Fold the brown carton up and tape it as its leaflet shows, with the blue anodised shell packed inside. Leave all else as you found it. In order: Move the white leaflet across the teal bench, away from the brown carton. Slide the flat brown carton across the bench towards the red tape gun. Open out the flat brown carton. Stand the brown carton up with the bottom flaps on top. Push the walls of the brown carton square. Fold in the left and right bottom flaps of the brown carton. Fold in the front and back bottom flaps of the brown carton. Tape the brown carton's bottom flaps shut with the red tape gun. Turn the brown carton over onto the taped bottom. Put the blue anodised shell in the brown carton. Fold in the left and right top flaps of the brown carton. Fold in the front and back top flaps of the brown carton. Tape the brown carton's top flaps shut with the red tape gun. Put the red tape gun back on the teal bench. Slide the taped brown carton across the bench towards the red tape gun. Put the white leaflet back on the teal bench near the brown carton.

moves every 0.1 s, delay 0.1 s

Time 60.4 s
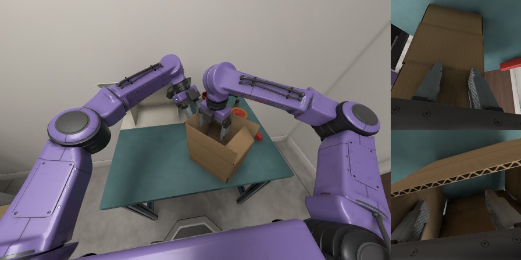C550 R516602335500600500573500432091e594562308 L503599347546578457568501573044e434560299 E492550

R499502502 L496499505
R500501501500500500460 L494497506500500500500
R504496497500500500460 L493494505504500504500
R508488493500500499460e506496496 L493491503508500509500
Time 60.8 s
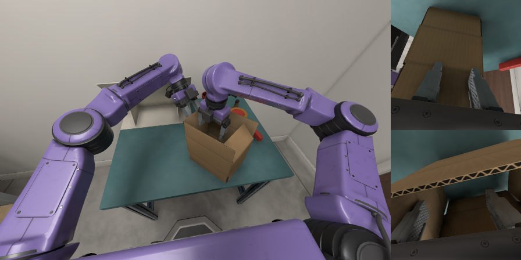C550 R516601335499600501573501432062e594562308 L501598349545578457568500573044e436560299 E492550

R512474490500501499482 L495489500511500512500
R514461487 L495488499512500513500
R521460481 L495488499513500513500e495479493
R528468475 L494488499513500513500
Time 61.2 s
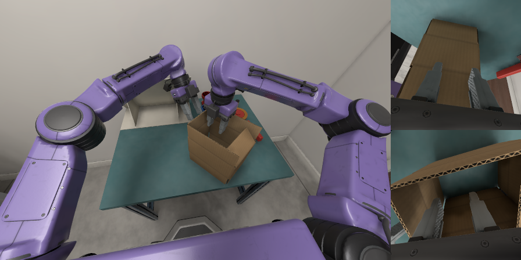C550 R520592332500600501572501431044e596559306 L499595349535588467568501573044e434554298 E492550

R536481470 L494488500513500513500
R541491466 L495489500511500513500
R543497464 L497492500508500509500
R540499466e536510466
